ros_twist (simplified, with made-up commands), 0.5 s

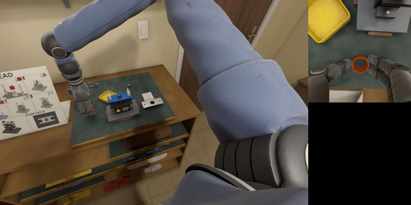R 730 -48 46, -1 0 -100, -96 27 1, 40, tips 0 -32 176, 15 30 178, -15 31 178. Base. Camera 124 -51 588, 58 -41 -70, -57 -82 0

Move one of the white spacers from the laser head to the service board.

twist: {linear: {x: -0.020, y: -0.026, z: 0.115}, angular: {x: -0.01, y: 0.03, z: 0.00}}
gripper: {position: 0.049}
thumb: {thumb_x: 0.000, thumb_y: -0.005, thumb_z: 0.000}
index: {index_x: 0.000, index_y: 0.008, index_z: 0.000}
middle: {middle_x: 0.000, middle_y: 0.004, middle_z: 0.000}
cmd_vel: {linear: {x: 0.000, y: 0.000}, angular: {z: 0.000}}
